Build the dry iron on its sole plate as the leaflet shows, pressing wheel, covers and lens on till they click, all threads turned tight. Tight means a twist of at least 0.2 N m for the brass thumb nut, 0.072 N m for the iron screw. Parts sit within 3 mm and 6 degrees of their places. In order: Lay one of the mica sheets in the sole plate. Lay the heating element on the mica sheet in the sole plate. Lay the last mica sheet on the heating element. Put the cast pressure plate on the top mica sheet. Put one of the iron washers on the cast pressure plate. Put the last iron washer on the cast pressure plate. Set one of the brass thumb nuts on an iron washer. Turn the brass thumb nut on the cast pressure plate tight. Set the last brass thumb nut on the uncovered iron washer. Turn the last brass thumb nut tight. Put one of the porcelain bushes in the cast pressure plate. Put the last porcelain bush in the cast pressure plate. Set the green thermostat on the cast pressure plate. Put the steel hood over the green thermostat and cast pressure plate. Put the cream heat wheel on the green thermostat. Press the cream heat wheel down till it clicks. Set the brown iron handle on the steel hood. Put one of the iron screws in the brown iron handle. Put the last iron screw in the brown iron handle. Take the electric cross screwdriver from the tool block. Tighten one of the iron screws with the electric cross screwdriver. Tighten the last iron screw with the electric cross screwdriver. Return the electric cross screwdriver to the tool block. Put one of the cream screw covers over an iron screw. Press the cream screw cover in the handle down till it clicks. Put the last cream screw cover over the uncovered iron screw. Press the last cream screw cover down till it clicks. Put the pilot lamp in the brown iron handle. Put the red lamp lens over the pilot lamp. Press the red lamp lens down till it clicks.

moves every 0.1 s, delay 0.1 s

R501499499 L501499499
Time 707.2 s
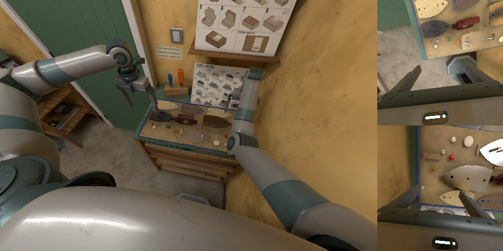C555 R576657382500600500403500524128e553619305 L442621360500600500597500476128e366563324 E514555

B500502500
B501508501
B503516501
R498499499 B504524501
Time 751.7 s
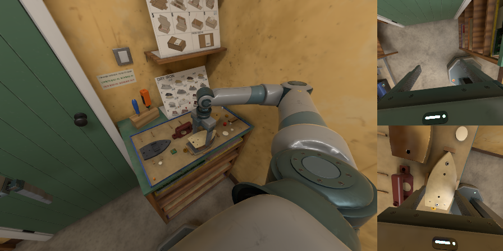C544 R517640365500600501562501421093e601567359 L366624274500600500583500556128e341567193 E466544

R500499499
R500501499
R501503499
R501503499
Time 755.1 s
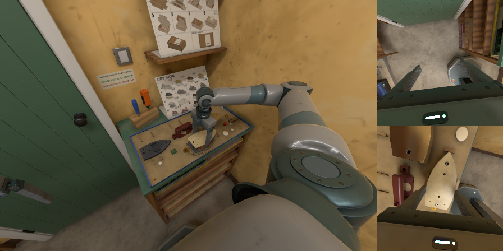C544 R517640365500600502562501421093e601567359 L366624273500600500583500556128e341567193 E466544

R501504499
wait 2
R501500498
R501497498
hold
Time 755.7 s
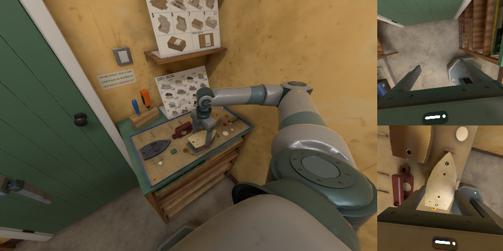C544 R517640365500600502562501421093e601567359 L366624274500600500583500556128e341567193 E466544

R500499498
R500501498
R500503498
R501503499
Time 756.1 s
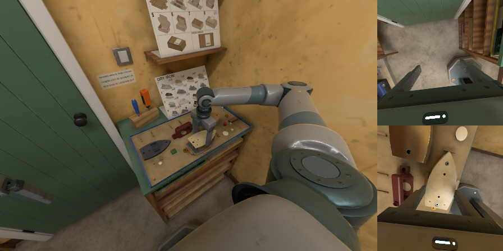C544 R517640365500600502562501421093e601567359 L366624273500600500583500556128e341567193 E466544

R501504499
hold
hold
R501502500
R501499501
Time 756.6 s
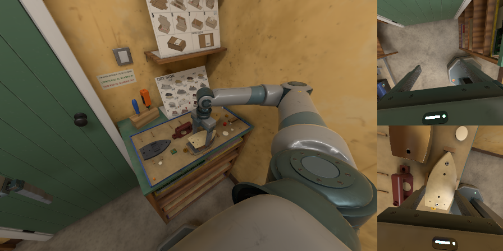C544 R517640365500600502562501421093e601568359 L366624274500600500583500556128e341567193 E466544

R501497501
R501496501
R501497500
R501500499
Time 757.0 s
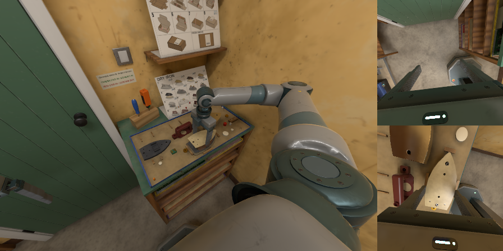C544 R517639365500600501562501421093e601567359 L366624273500600500583500556128e341567193 E466544

R501502499
R500503500
R500503500
R500504500
